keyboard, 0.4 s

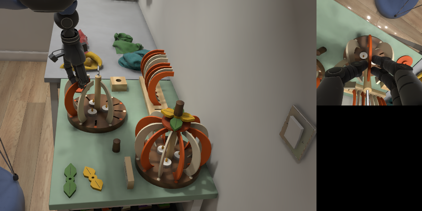R -209 651 1039, 12 98 15, -59 -5 80, 5, tips 0 -14 176, 15 14 178, -15 13 178. Base. Camera 830, 8 57 82, 99 -13 0

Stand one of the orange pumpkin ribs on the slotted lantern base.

> z6 thumb 0 -2 0 index 0 1 0 middle 0 2 0
